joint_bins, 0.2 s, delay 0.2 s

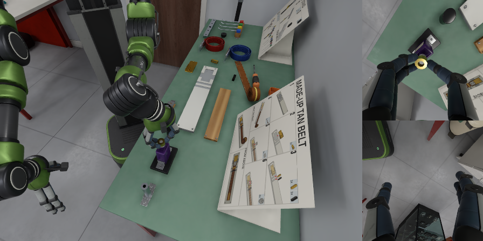R joints 2 47 29 -2 -116 -2, 635 -246 906, 0 0 -100, 100 0 0, 126, tips 0 -75 146, 12 74 147, -12 74 147. L joints -17 33 70 -38 -111 -83, 637 113 994, 0 -4 -100, -2 100 -4, 16, tips 0 16 144, 12 -18 146, -12 -17 146. Torso joints 736. Base. Camera 957 72 1507, -58 20 -79, 33 94 -1

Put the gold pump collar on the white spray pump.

128 128 128 128 128 128 255 128 128 128 128 128 128 128 128 128 128 127 126 129 130 130 2 128 128 128 128 128 128 128 128 128 128 128 128 128
